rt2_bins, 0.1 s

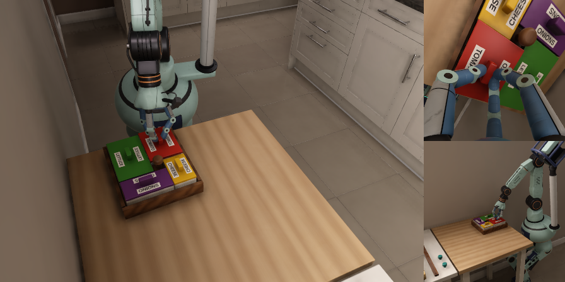R 310 -53 91, 32 -6 -95, 16 -98 12, 7, tips 0 -22 146, 6 3 146, -5 2 146. Base. Camera 1048 -93 744, -71 20 -68, 27 96 0

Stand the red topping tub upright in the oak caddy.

0 128 128 126 128 128 128 237 128 128 128 128 128 128 128 128 128 128 128 128
